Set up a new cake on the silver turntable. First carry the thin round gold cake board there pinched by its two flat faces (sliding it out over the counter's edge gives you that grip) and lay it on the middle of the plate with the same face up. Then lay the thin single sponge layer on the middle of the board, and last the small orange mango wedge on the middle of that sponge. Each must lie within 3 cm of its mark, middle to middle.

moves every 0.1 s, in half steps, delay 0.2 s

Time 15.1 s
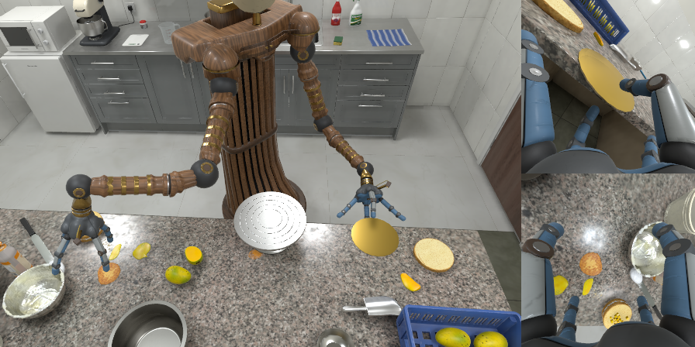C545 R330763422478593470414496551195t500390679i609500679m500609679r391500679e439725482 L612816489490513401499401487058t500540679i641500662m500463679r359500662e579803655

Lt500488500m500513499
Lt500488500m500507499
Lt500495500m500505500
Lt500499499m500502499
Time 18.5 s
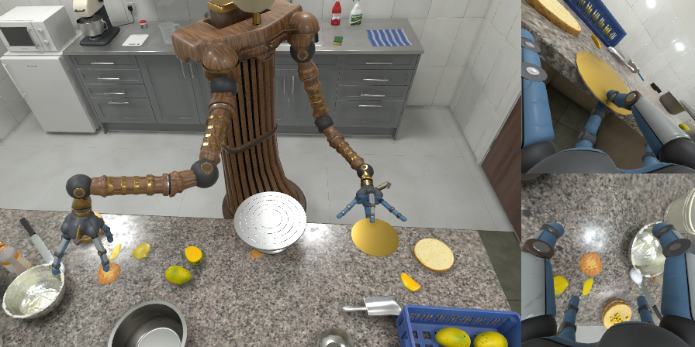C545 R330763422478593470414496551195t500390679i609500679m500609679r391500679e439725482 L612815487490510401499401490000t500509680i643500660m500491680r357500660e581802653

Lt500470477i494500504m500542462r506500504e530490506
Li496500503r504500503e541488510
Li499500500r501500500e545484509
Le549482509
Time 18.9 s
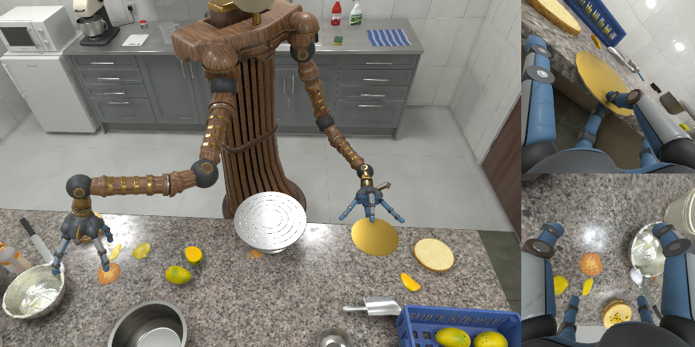C545 R330763422478593470414496551195t500390679i609500679m500609679r391500679e439725482 L612815487490510401499401490000t500508678i631500670m500493678r369500670e583802654

Le549480507
Li495500503r505500503e548478505
Li492500505r508500505e548476503
Le544478501
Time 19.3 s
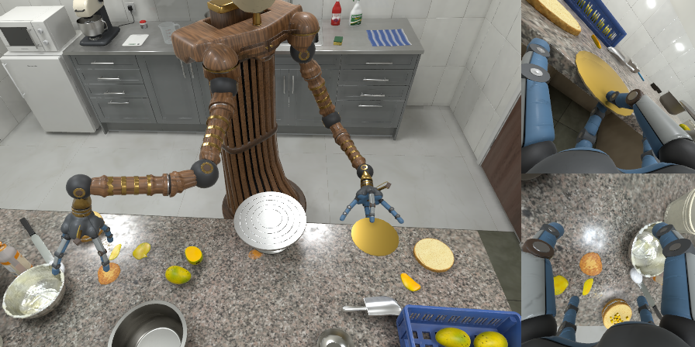C545 R330763422478593470414496551195t500390679i609500679m500609679r391500679e439725482 L612815487490510401499401490000t500508678i629500670m500493678r371500670e593798657

Le540480500
Le536480498
Le532480496
Le528482496
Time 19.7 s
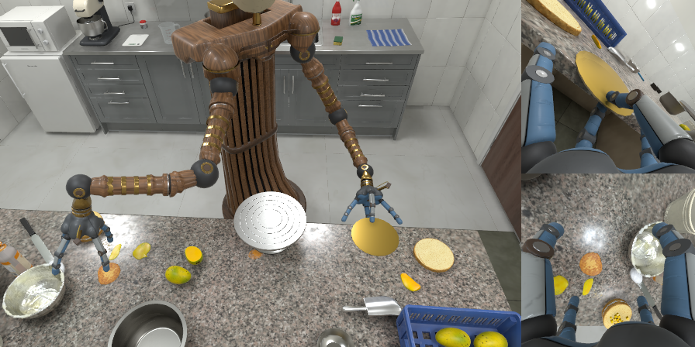C545 R330763422478593470414496551195t500390679i609500679m500609679r391500679e439725482 L612815487490510401499401490000t500508678i622500675m500493678r378500675e602794659

Le524486495
Le520488495
L500494502
L500488504498500500500
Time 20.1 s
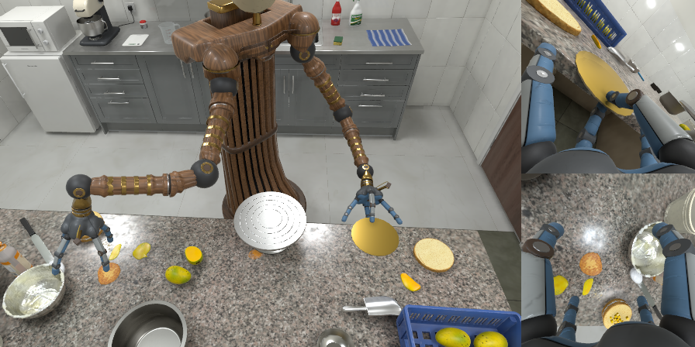C545 R330763422478593470414496551195t500390679i609500679m500609679r391500679e439725482 L612815487490510401499401490000t500508678i621500675m500493678r379500675e608790659

L500472504
L500452502496500500500
L494434502494500500500
L482424505496502500500
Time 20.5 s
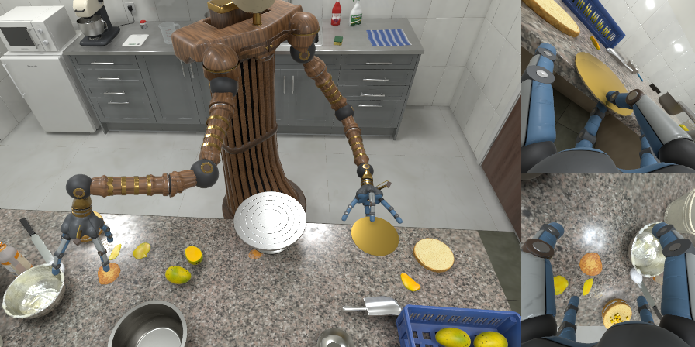C545 R330763422478593470414496551195t500390679i609500679m500609679r391500679e439725482 L612813487490510401499400490000t500508678i621500675m500493678r379500675e611788660

L470416506
L454416505498504500500e579420485
L442420505500506500500e569420478
L434422508502506500500
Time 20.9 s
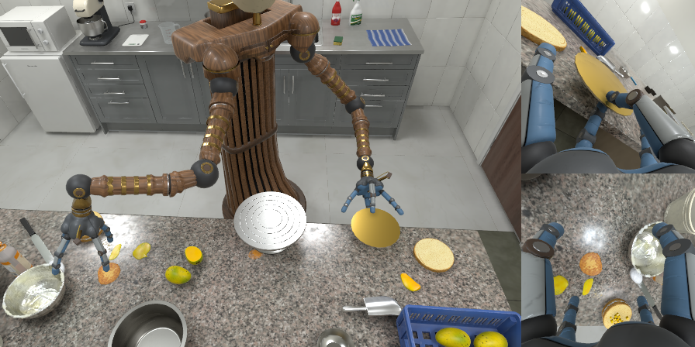C545 R330763422478593470414496551195t500390679i609500679m500609679r391500679e439725482 L609797487490507401499400493000t500508678i621500675m500493678r379500675e626776660

L426426508502506498500
L420432507502506498500
L416436507504508500500
L414440509504508500500
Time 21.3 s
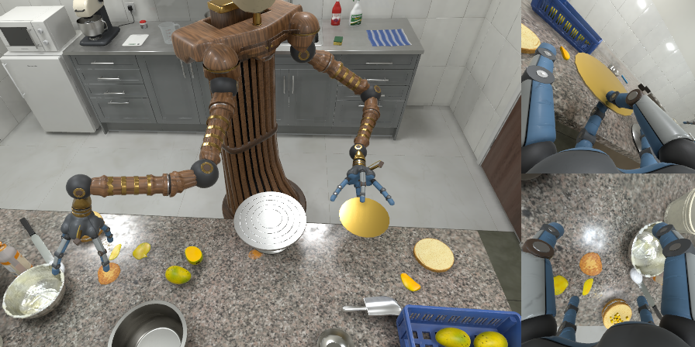C545 R330763422478593470414496551195t500390679i609500679m500609679r391500679e438725482 L594780488486509401499400492000t500508678i621500675m500493678r379500675e641756654

L412442509502506498500
L410446509502506500500
L406452510504506500500
L404458510504506500500
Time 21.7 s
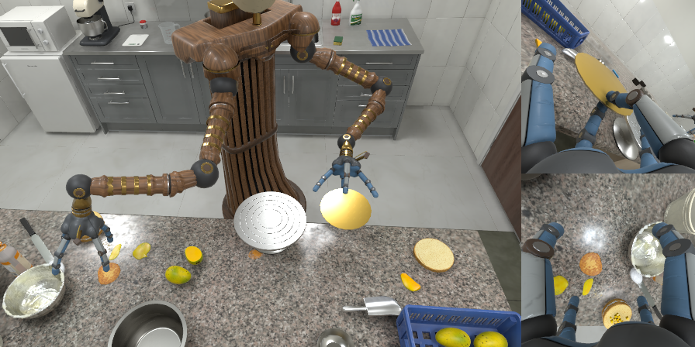C545 R330763422478593470414496551195t500390679i609500679m500609679r391500679e439725482 L575767490481512402497401489000t500508678i621500675m500493678r379500675e648739642

L402464510502506500500
L402472510502506498500
L402480510502506498500
L403486512504506500500
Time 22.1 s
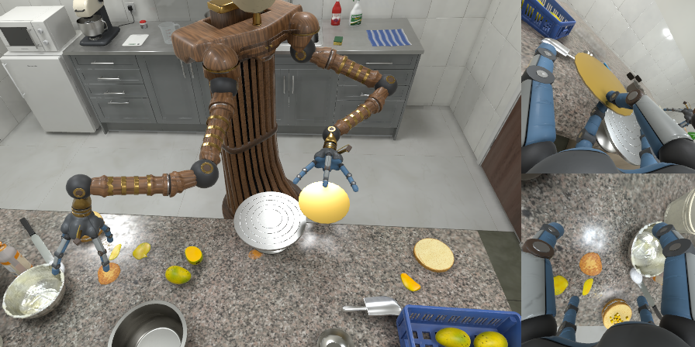C545 R330763422478593470414496551195t500390679i609500679m500609679r391500679e439725482 L553758491477515404497401486000t500508678i621500675m500493678r379500675e647729627

L403492512504506500500
L402494510502506500500
L406502510502506500500
L411514511504506500500
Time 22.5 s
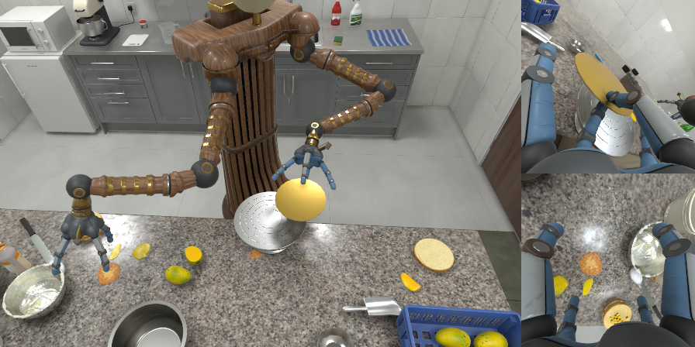C545 R330763422478593470414496551195t500390679i609500679m500609679r391500679e439725482 L534755493474517405495402483000t500508678i621500675m500493678r379500675e640727611

L422520509502506500500
L442518507502504500500
L464512508
L486504505
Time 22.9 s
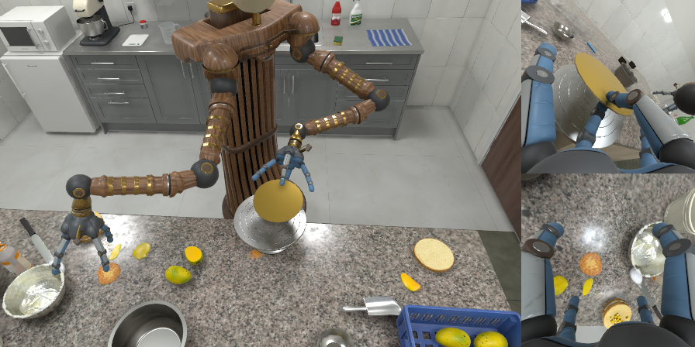C545 R330763422478593470414496551195t500390679i609500679m500609679r391500679e439725482 L511758495469520407494402481000t500508678i621500675m500493678r379500675e629730598

hold
hold
hold
hold
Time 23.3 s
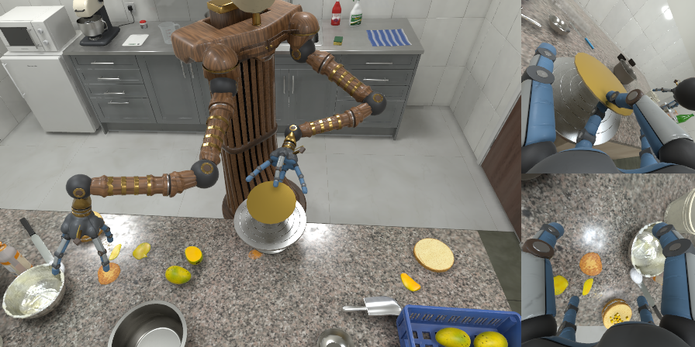C545 R330763422478593470414496551195t500390679i609500679m500609679r391500679e439725482 L506760495469521407494402480000t500508678i621500675m500493678r379500675e626732595

L498504502
L498512500504500498500
L496524494508500498500
L491532491510500497500
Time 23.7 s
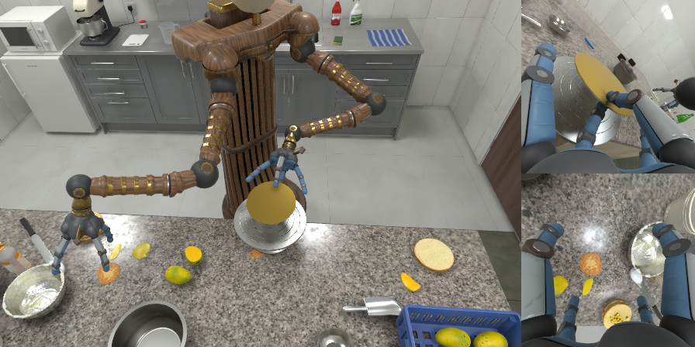C545 R330763422478593470414496551195t500390679i609500679m500609679r391500679e439725482 L506761495469521408493402480000t500508678i621500675m500493678r379500675e626732595

L492532494512500495500
L494528496518500493500t500477485m500534473
L496520496524500493500t500492495m500513492
L498512498525500490500t500500499m500499500
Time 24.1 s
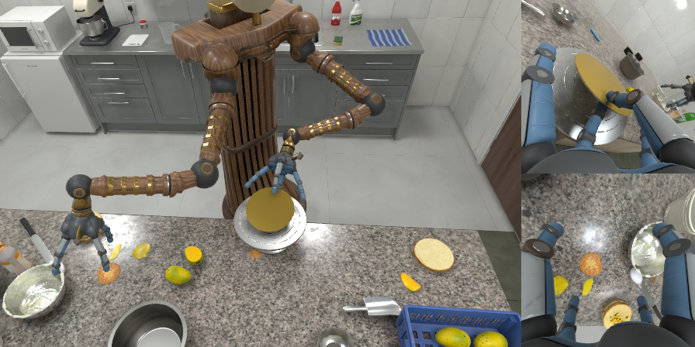C545 R330763422478593470414496551195t500390679i609500679m500609679r391500679e439725482 L505768493470530410490405471000t500508678i621500675m500493678r379500675e624730591

L500510500529500490500t500501500m500499500
L498510500529500490500t500499499m500501499e478424461
L498508498529500490500t500500499m500501499e478426465
L498508498531500490500t500502499m500500498e470422464
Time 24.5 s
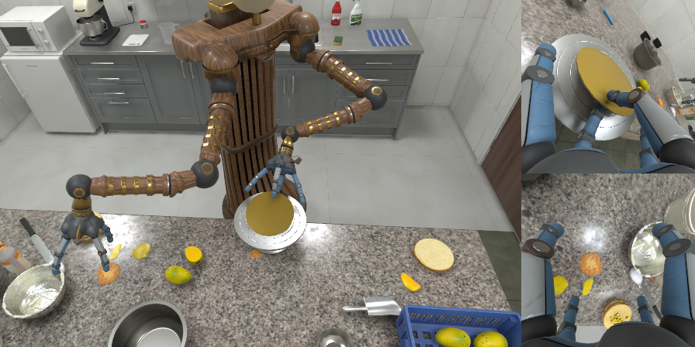C545 R330763422478593470414496551195t500390679i609500679m500609679r391500679e439725482 L504773492472550418484413453001t500510678i621500675m500490679r379500675e621717584

L500506496531500488500t500509500i508500495m500492498r492500495e464420464
L498504494533500488500t500505501i513500492m500496499r487500492
L498500494535500488500t500509501i514500491m500491500r486500491
L496498494537500488500t500505501i513500490m500495501r487500490
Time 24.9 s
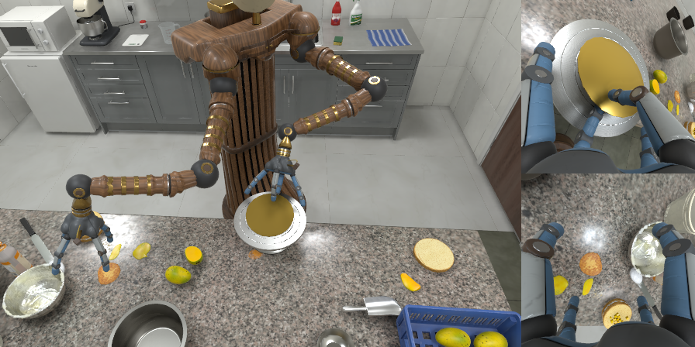C545 R330763422478593470414496551195t500390679i609500679m500609679r391500679e439725482 L504776491477570432478428434010t500515678i625500673m500486678r375500673e615701577

L496498492537500488500t500509500i511500491m500491500r489500491
L498500498535500488500t500503500i509500492m500496500r491500492
L505498520531500490500t500507500i506500495m500493500r494500495
L512492539526500492500t500509501i504500497m500490501r496500497
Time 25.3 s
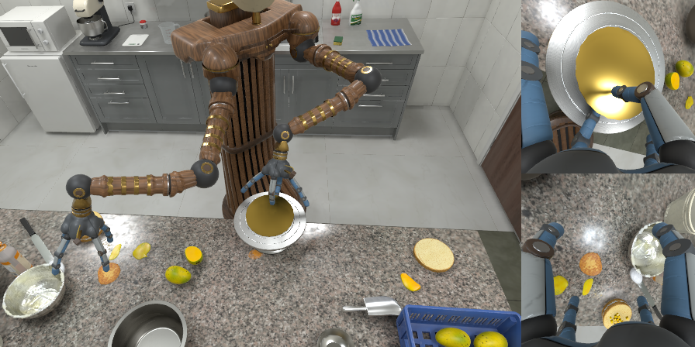C545 R330763422478593470414496551195t500390679i609500679m500609679r391500679e439724482 L503777489485587453472451418026t500524679i641500662m500478678r359500662e604685570

L517478549516500495500t500507500
L517464549508500498500t500504500
L512464537m500498500
L505472524498500500500e507480510
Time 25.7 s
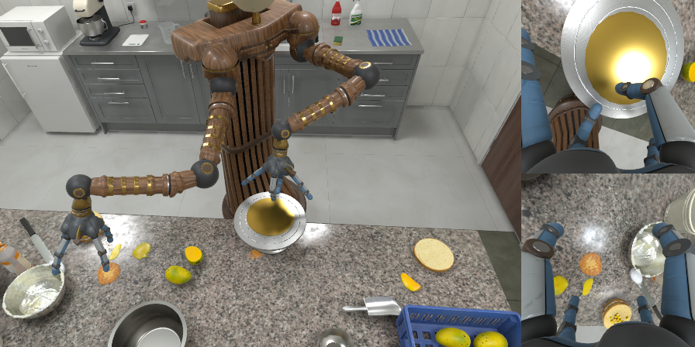C545 R330763422478593470414496551195t500390679i609500679m500609679r391500679e439724482 L506774498489594468470466411044t500532679i646500657m500468679r354500657e602680569

L501484512
hold
hold
hold
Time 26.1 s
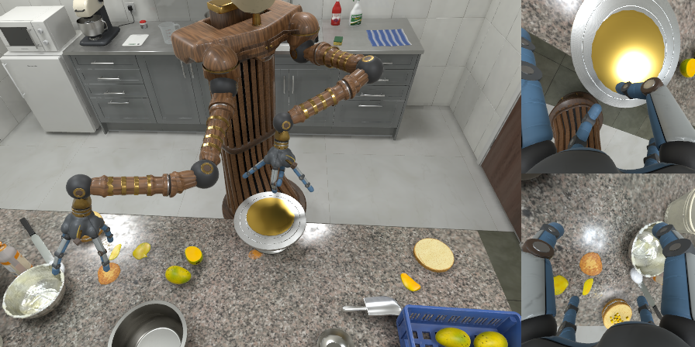C545 R330763422478593470414496551195t500390679i609500679m500609679r391500679e439725482 L507769502489594467470465411046t500533679i646500658m500467679r354500658e605675572

hold
hold
L502498504
hold
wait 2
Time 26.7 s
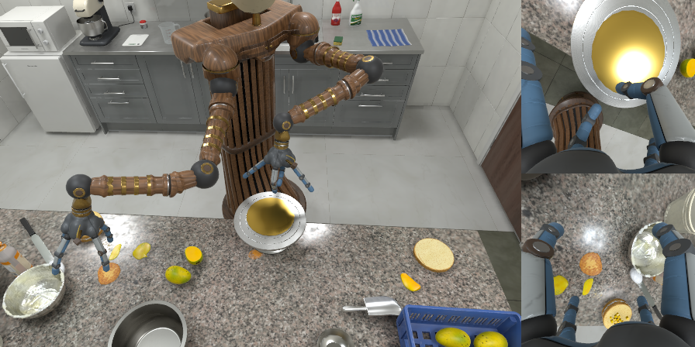C545 R330763422478593470414496551195t500390679i609500679m500609679r391500679e439725482 L508769502489594467470466411046t500533679i646500658m500467679r354500658e605675572

L518498499500496500500t500505500m500494500
L538498494500494498500t500503500m500497500
L561498488498490498500t500507500m500493500
L581498483498486498500t500511500m500489500e531498522
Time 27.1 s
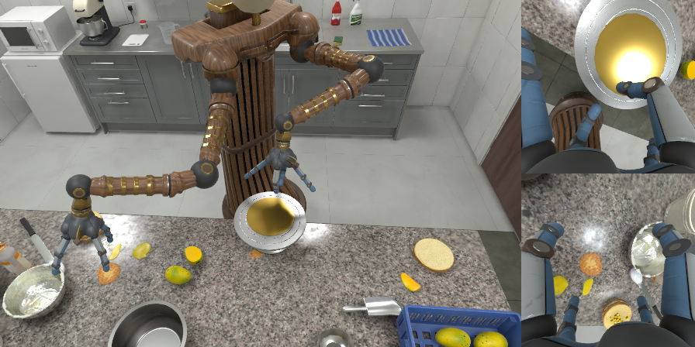C545 R330763422478593470414496551195t500390679i609500679m500609679r391500679e439725482 L510769501490594467471466410051t500535679i646500658m500465679r354500658e606675572

L595498480498484498500t500515500m500484500e538496528
L599500478498484498500t500517500m500482500e536498528
L599506478498484498500t500517500m500482500
L597510476498484498500t500517500m500482500
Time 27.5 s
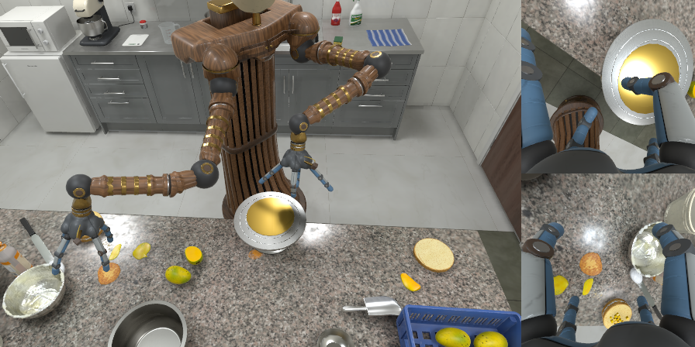C545 R330763422478593470414496551195t500390679i609500679m500609679r391500679e439725482 L529769496495594465480465408077t500549679i646500658m500452679r354500658e614674578

L599512476498484498500t500517500m500482500e530510524
L601514478498484498500t500517500m500481500e527512522
L601514478498484498500t500518500m500481500e527516522
L599516478498484500500t500518500m500481500e523520519
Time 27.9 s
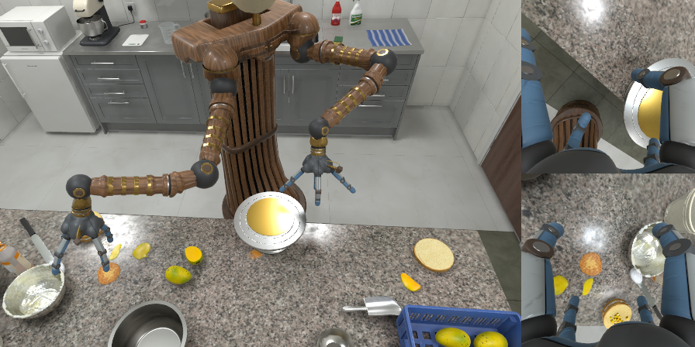C545 R330763422478593470414496551195t500390679i609500679m500609679r391500679e439725482 L551771490500593464491464407121t500571679i646500658m500430679r354500658e622675585

L599520478498484500500t500518500m500482500e521518519
L599524478498484500500t500516500m500482499
L597524478496484498500t500514500m500483499
L597524478496484498500t500510500m500487499
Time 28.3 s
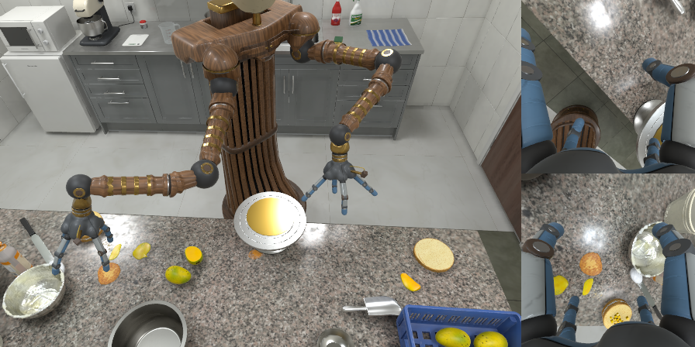C545 R330763422478593470414496551195t500390679i609500679m500609679r391500679e439725482 L574776484504593464503463407168t500595679i646500658m500406680r354500658e629678591

L597524478498484500500t500508500m500492500e510528507
L597526478498484502500t500505499e506524504
L595528478498486502500
L591530478498486502500
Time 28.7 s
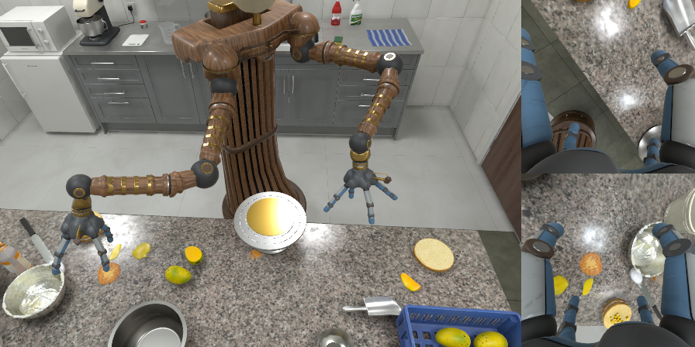C545 R330763422478593470414496551195t500390679i609500679m500609679r391500679e439725482 L596782478508593463515462408195t500609679i646500658m500390679r354500658e633684595

L591530478496486502500
L591530480496486504500e500544496
L589532481498488504500e494540494
L587534481498488506500e489548489
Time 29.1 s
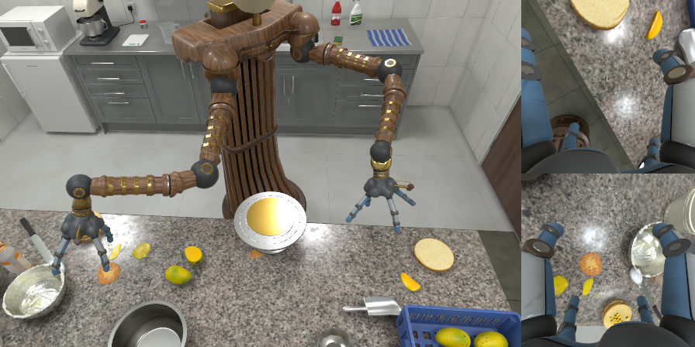C545 R330763422478593470414496551195t500390679i609500679m500609679r391500679e439725482 L617789473510593463525462411195t500610678i646500658m500390679r354500658e635692596

L583538481498488508500e483554481
L581540483498490508500
L575538483498490508500
L569536484498490506500
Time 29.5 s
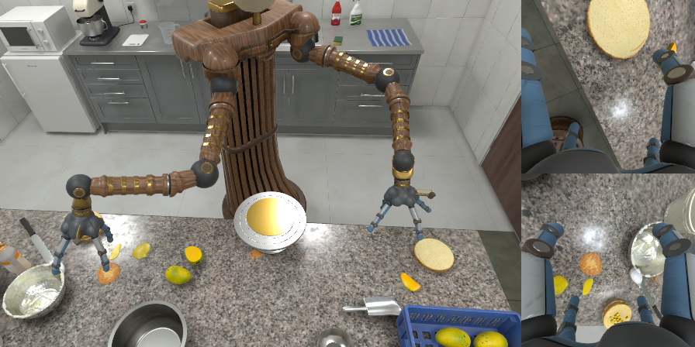C545 R330763422478593470414496551195t500390679i609500679m500609679r391500679e439724482 L634797468507593464534464413195t500610678i646500658m500390679r354500658e634702595

L551526489498494504500
L534516494498496502500
L514506497
L504498502498498500500
